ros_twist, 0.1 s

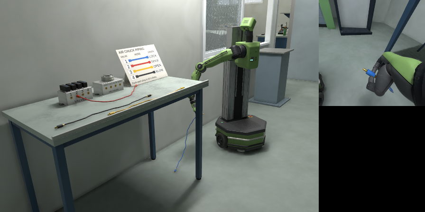R 62 -520 427, 4 33 -94, 95 -31 -7, 3, tips 19 34 106, 18 59 108, 6 45 63, -11 43 55. Base. Camera 2125 -1669 1343, -89 32 -32, 35 94 -4

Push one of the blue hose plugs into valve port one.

twist: {linear: {x: 0.003, y: -0.009, z: 0.013}, angular: {x: 0.00, y: 0.00, z: 0.00}}
gripper: {position: 0.000}
thumb: {thumb_x: 0.000, thumb_y: 0.000, thumb_z: 0.000}
index: {index_x: 0.000, index_y: 0.000, index_z: 0.000}
middle: {middle_x: 0.000, middle_y: 0.000, middle_z: 0.000}
ring: {ring_x: 0.000, ring_y: 0.000, ring_z: 0.000}
cmd_vel: {linear: {x: 0.000, y: 0.000}, angular: {z: 0.00}}
